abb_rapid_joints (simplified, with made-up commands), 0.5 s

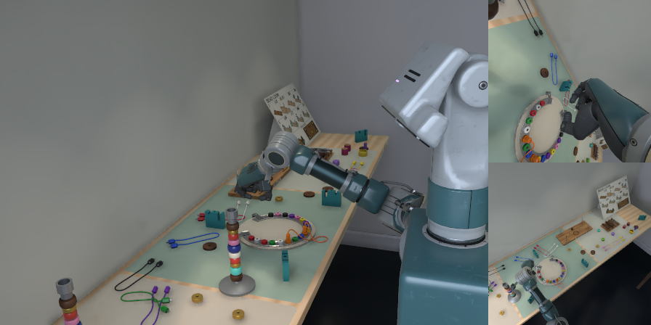R joints 27 65 -2 92 41 -77 -9, 541 -559 163, 1 -47 -88, 100 -2 2, 11, tips 17 29 107, 17 65 108, 6 43 74, -10 40 66, -21 39 59. Torso joints 623. Base. Camera 78 628 699, 36 -88 -32, -93 -36 -6
MoveAbsJ [27.4,65.3,-2.1,92.0,41.1,-77.4,-8.8], v10, fine, tool0;
g_MoveTo 10.6;
Set_thumb [17.4,28.8,106.8];
Set_index [17.4,65.3,108.3];
Set_middle [6.3,43.5,74.0];
Set_ring [-9.7,40.0,66.2];
Set_little [-21.2,39.0,59.5];
Set_torso [623.3];
Set_base [0.0,0.0,0.0];

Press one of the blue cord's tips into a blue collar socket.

g_MoveTo 10.2;
Set_thumb [17.4,28.9,106.8];
Set_index [17.1,64.9,108.2];
Set_middle [6.3,43.1,74.3];
Set_ring [-9.7,40.0,66.4];
Set_little [-20.6,38.7,59.4];
Set_base [53.1,-81.3,0.3];
